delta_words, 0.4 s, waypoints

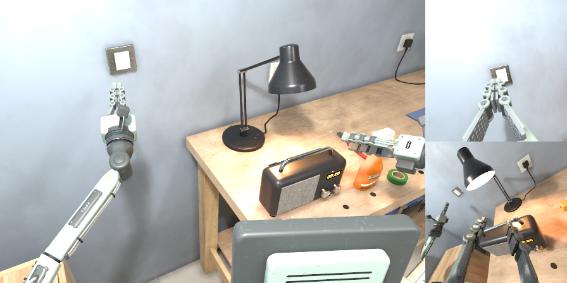R 370 503 670, -68 30 67, 61 74 28, 44. L -256 420 792, -20 -33 92, 97 4 23, 0. Camera 767, 1 60 80, 100 -1 0

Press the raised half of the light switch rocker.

R right 8 down 3 near 21 tipleft 1 open 1 L right 10 up 28 away 79 tipnear 6 ccw 10 tipright 4
